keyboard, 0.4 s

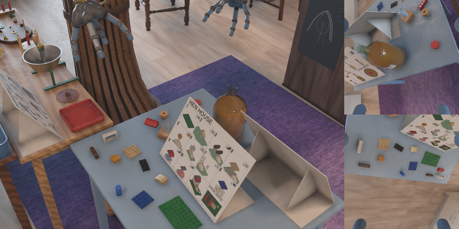R -262 767 1292, 35 90 -25, 9 -30 -95, 195, tips 0 -110 179, 109 0 179, 0 109 179, -109 0 179. L 256 875 1705, -37 61 -70, -83 11 54, 195, tips 0 110 179, 110 0 179, 0 -110 179, -110 0 179. Base. Camera 1257, 0 65 76, 100 0 0

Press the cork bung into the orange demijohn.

R> d3 f1 w1 k2 x15 thumb 0 12 0 index -11 0 0 middle 0 -11 0 ring 11 0 0
